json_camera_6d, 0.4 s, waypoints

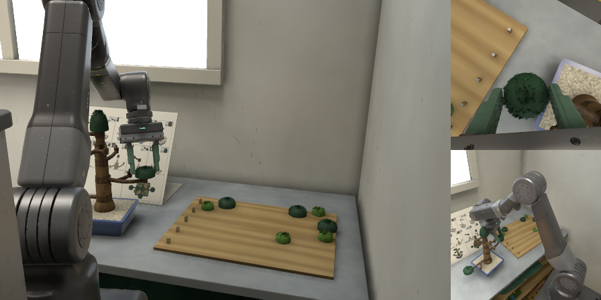R -215 50 1133, 11 99 -3, -93 9 -36, 53. Base. Camera 555, 2 -96 -29
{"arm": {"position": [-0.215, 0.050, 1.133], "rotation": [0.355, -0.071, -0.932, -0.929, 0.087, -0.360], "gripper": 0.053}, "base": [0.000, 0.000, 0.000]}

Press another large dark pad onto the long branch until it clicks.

{"arm": {"position": [-0.214, 0.054, 1.135], "rotation": [0.355, -0.070, -0.932, -0.929, 0.088, -0.360], "gripper": 0.044}, "base": [0.000, 0.000, 0.000]}
